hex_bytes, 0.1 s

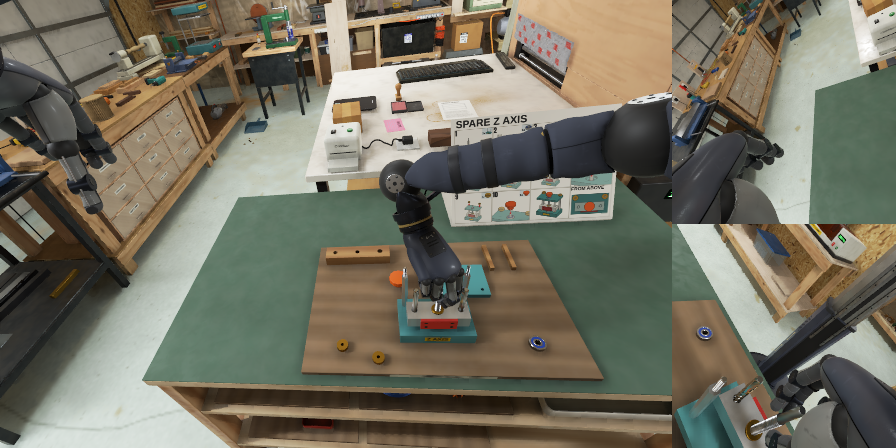R 128 499 366, 0 100 0, 42 0 -91, 17, tips 15 31 124, 24 63 125, 6 63 126, -10 40 66, -22 39 60. L -288 149 300, 0 100 0, 44 0 -90, 96, tips 15 12 123, 21 -106 124, 4 -106 125, -13 -107 122, -28 -104 102. Base. Camera 646, -9 64 76, 99 13 0

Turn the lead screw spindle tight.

800800800800800800D1A800800800800800800800800800800800800800800800800800800800800800000800800800800800800800800800800800800800800800800800800
